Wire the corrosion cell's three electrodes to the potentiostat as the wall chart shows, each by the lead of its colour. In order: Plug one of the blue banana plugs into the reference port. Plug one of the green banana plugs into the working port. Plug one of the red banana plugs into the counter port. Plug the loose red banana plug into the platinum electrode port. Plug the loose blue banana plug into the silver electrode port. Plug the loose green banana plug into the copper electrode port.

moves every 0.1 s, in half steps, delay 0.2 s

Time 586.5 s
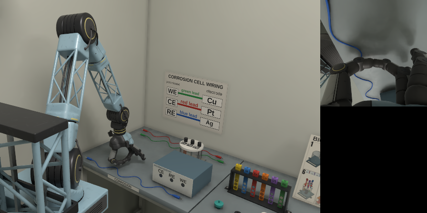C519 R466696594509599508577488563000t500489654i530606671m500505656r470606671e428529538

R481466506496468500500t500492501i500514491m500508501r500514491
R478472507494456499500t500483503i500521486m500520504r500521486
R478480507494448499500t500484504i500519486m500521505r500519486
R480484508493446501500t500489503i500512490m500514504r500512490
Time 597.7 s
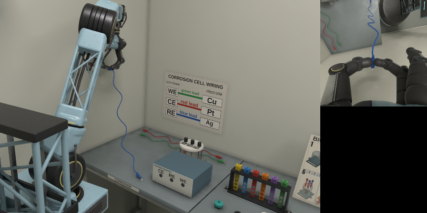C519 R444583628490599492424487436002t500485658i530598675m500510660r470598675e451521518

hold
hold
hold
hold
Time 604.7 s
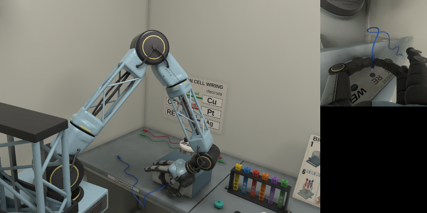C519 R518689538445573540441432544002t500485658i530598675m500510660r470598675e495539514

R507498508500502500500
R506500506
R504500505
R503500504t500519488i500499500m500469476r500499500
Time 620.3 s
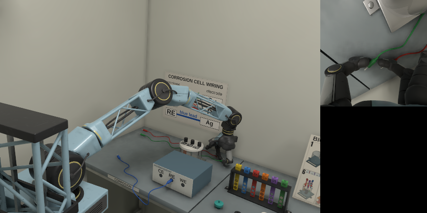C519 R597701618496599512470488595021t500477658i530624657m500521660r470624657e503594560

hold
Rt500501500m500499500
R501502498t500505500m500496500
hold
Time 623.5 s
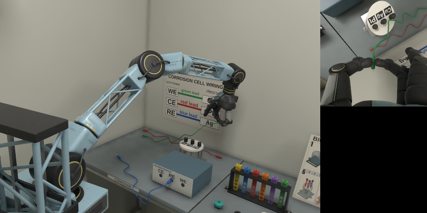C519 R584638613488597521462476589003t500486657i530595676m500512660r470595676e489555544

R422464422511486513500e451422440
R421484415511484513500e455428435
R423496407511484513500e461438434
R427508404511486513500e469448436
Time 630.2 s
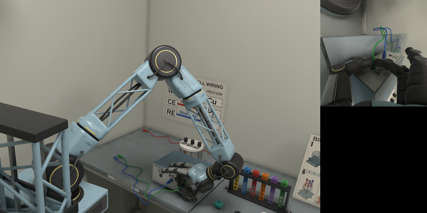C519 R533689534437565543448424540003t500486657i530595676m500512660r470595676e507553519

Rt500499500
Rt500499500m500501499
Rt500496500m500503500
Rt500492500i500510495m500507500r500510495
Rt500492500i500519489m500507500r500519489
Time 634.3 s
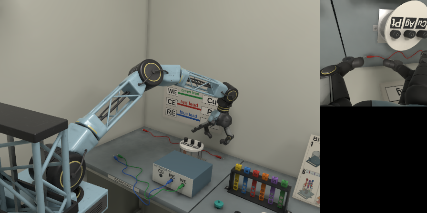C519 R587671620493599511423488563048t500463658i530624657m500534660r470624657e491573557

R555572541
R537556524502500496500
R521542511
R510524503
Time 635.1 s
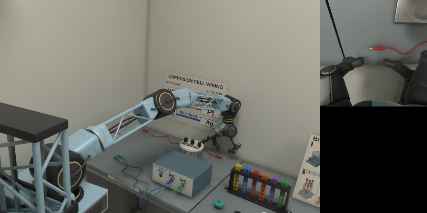C519 R601690631501600508423496564048t500463658i530624657m500534660r470624657e507604560

R499520497500504500500
R499534497500508500500
R501542498500510500500
R501538498
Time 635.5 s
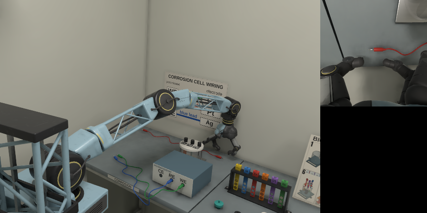C519 R601694631502600508425496566048t500463658i530624657m500534660r470624657e507605560

R501526498
R500510500
R500506500
R498502495
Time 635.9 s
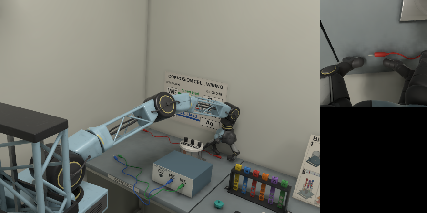C519 R602700631502600508427496568048t500463658i530624657m500534660r470624657e507608561

R495500488500502500500
R491498475499508502500
R488500459495516504500
R485500447494526506500e480462503
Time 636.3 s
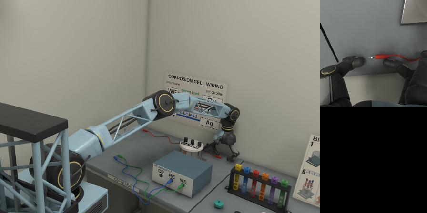C519 R601701629502600508428495569048t500463658i530624657m500534660r470624657e506606561

R482500440494532508500e479464505
R480498440493534510500e487468500
R483500439492534511500e493476496
R486500445494532511500e496480495
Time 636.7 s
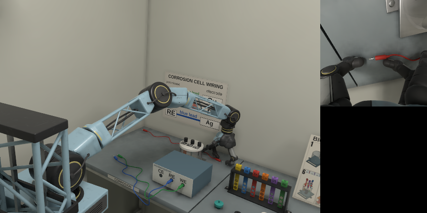C519 R597701616497600504446495584048t500463658i530624657m500534660r470624657e501596562

R489500453495526509500
R494500469495514504500
R499500486
hold
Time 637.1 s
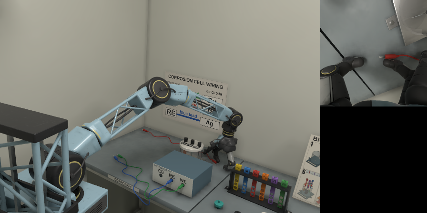C519 R594701606492600502463495593048t500463658i530624657m500534660r470624657e500592561

hold
hold
hold
R498488499
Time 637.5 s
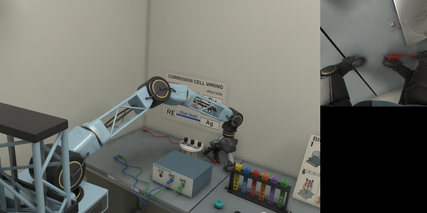C519 R594701606492600501463496593048t500463658i530624657m500534660r470624657e500592561

R496476503500502500500t500501500m500498500
R492468507503512499500t500505500m500495500
R488468510503526499500t500508500m500491500
R485468510502538496500t500511500m500489500
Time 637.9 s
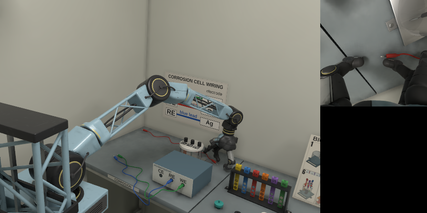C519 R594697606492600502464496593047t500463658i530624657m500534660r470624657e500590560

R486468513502546496500t500506500m500495500
R485472515504548497500t500504500m500495500e463478514
R485472515505548496500t500502500m500497500
R484474517505550496500t500502500
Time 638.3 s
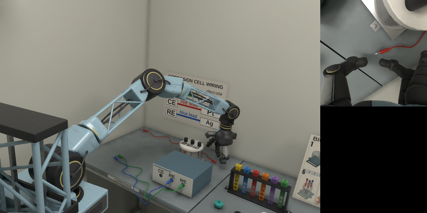C519 R591691609496600505493494600028t500473658i530624657m500524660r470624657e494584561

R483474518504550497500t500503499
R487476520504548497500t500501499m500497499
R486476522503546495500t500504498i500495504m500492497r500497503
R488488523502542496500t500502500i500501500m500500501r500500499e464502521
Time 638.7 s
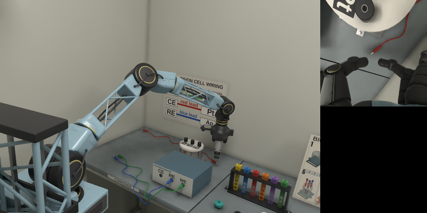C519 R588685613501600509530491595024t500475658i530624657m500521660r470624657e486579564

R490500522502534496500m500502501r500501499
R496516516501518498500
R499520506
R502516501
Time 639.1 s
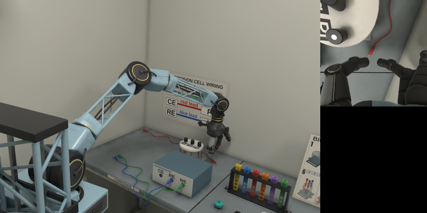C519 R586684618507599510555488582020t500477658i530624657m500520660r470625657e479579569

R500508500
hold
hold
hold
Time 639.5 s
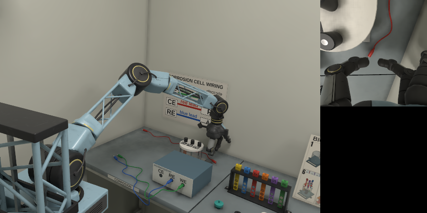C519 R586687618507599510555488582021t500477658i530624657m500521660r470625657e480581569

R499512502
R500526500500502500500
R500546500
R500558500
R500554500e506528510
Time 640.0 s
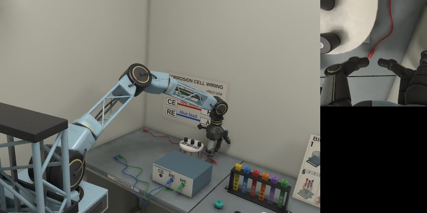C519 R586690618507599510556488582021t500477658i530624657m500521660r470625657e480583570

R501538498e502520508
R498520499e500510504
R500508500e502504501
Re500502500
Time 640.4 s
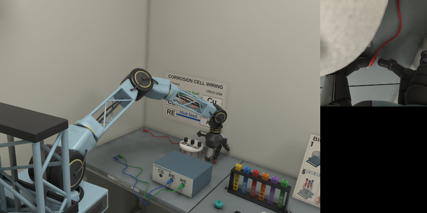C519 R586700618507599510556488582021t500477658i530624657m500521660r470625657e481587571

Rt500501500
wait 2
R501500503t500500501
R503498504t500501501m500498500
Rt500504501m500495500
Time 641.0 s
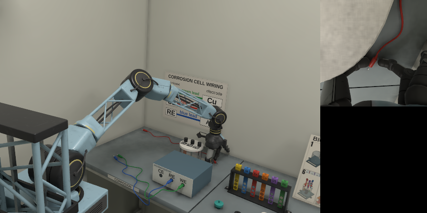C519 R586701618507599510556488582020t500478657i530624657m500521660r470625657e481588571

hold
Rt500504500m500495500
Rt500504500m500495500
Rt500504500m500495500
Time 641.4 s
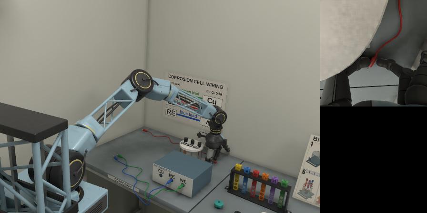C519 R586701618507599510556488582013t500481658i530624657m500517660r470625657e482588571

Rt500504500m500495500
Rt500502498i500499501m500495497r500498501
Rt500509493i500495505m500484489r500495504
Rt500515488i500493506m500474480r500493506
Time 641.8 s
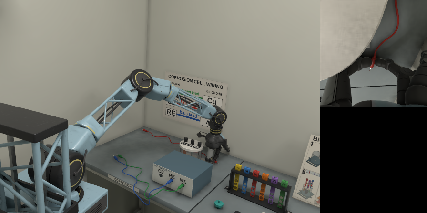C519 R586700618507599510556488582006t500484659i530624657m500513661r470625657e482588571

Rt500517488i500493506m500473480r500492506
Rt500518489i500492506m500471480r500492506
Ri500492506r500492506
Rt500518488i500492506m500471479r500492505
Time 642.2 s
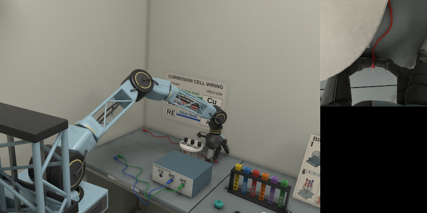C519 R586701618507599510556488582003t500485657i530618663m500511659r470617663e482588571

Ri500492505r500492505
R500496500i500492505m500471478r500492505
R500484500i500493504r500492505
R500466500i500493504r500492505
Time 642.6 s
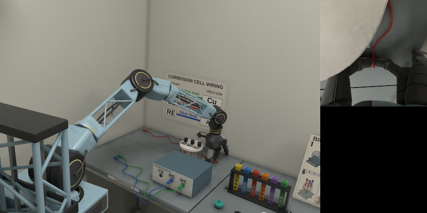C519 R586701618507599510556488582003t500485658i530608670m500511660r470607669e482588571

R498438499r500492504
R498412499i500495502e486458488
R496392498e481452485
R494382499i500497501r500497501e481448481
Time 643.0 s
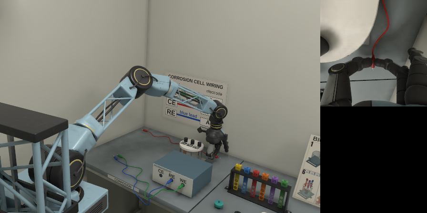C519 R586691618507599510556488582003t500485658i530601674m500511660r470598675e481584570

R493376496500496500500i500496502e483448477
R489376494497490501500e483450477
R482380491493482501500e481452476
R474382486491474500500e479450475
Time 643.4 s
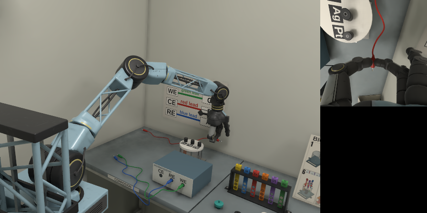C519 R584662617507599510553488584003t500485658i530595676m500511660r470594676e475570565

R464384478491468500500e471444473
R454390471489466499500e461440470
R442404460489466499500e448432465
R429418451488466501500e435428461
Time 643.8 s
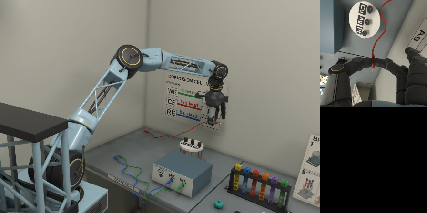C519 R578640614506600506536492593003t500485658i530594677m500511660r470594676e471561561

R418434438487466500500e424424455
R412454431488466498500e417422447
R409474424489468499500e417424440
R407488419488468501500e420430433
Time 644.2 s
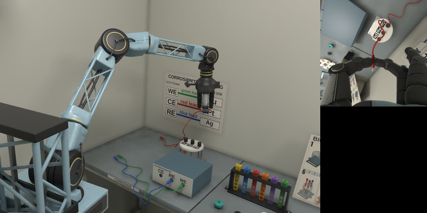C519 R560623600508600500509500600003t500485658i530594677m500511660r470594676e452540548

R407504416487466500500e426436426
R410516418487466500500e433442421
R421524428488470501500e448452427
R433528435491474500500e465460429
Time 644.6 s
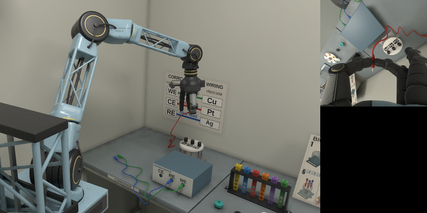C519 R543622585509599495487506599003t500485658i530594677m500511660r470594676e440529536

R437532439491476500500e481462422
R438536437491474500500e494462413
R439540436491474500500e501466412
R436552434489472499500e506470412
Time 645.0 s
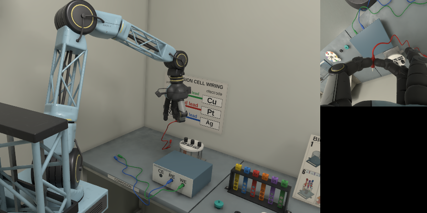C519 R529628571511599491468512594003t500485658i530594677m500511660r470594676e431519519

R432564432489470499500e506478421
R437574432489468499500e498486444
R441580437489468499500e498492465
R448590445489468499500
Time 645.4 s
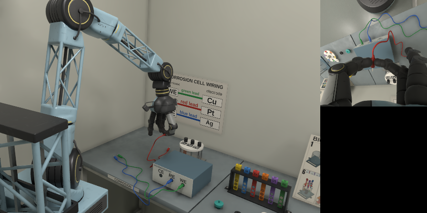C519 R515640556515598487449519584003t500485658i530594677m500511660r470594676e432512500

R458598448491468500500
R465608459491470500500
R474614472493474501500
R488612489496482500500
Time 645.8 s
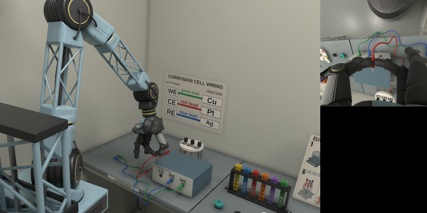C519 R505661544519597484431525567003t500485658i530594677m500511660r470594676e432512498

R501600503498492499500
R509578509500498500500
R510550515
R510526512
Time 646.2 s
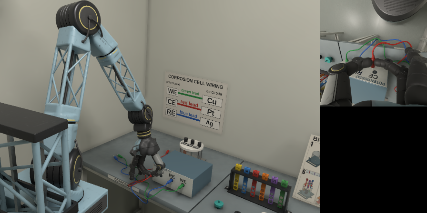C519 R503684543522596482424528558003t500485658i530594677m500511660r470594676e434519519

R505510507
hold
R500500500t500520487m500470477
hold
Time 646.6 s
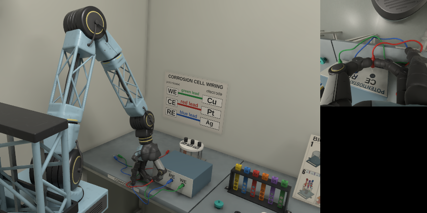C519 R504689545521596483424527559003t500485658i530594677m500511660r470594676e437523527

hold
hold
R507500508500498500500
R511502517
R511502517
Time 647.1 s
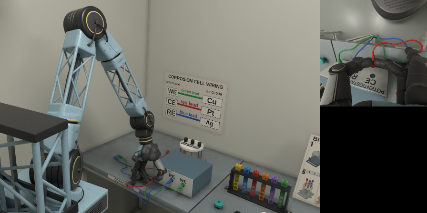C519 R505689545521596483424527558002t500485658i530594677m500511660r470594676e438523527

R509502514499500502500
R508500511
R509500509500500500500
R505498507
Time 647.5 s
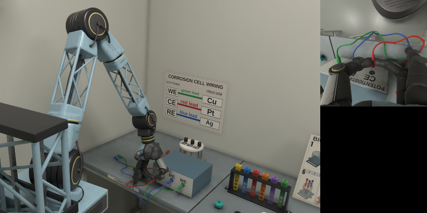C519 R507689549521596483423527558002t500485658i530594677m500511660r470594676e440525530

R504500505
hold
hold
hold
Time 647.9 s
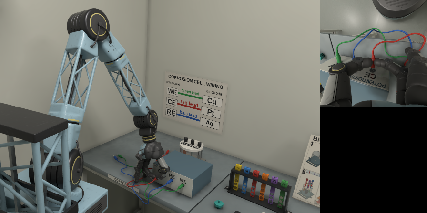C519 R508689550521596483423527558002t500485658i530594677m500511660r470594676e440525530

R503500504
R505500507
R506500510
R506500510
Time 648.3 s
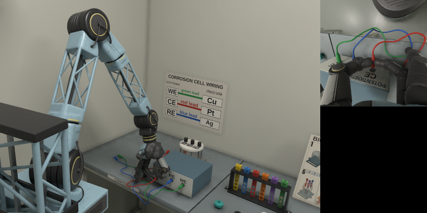C519 R508689550521596483423527558002t500485658i530594677m500511660r470594676e440525530

R506500510
R506500510
R506500510
R506500510
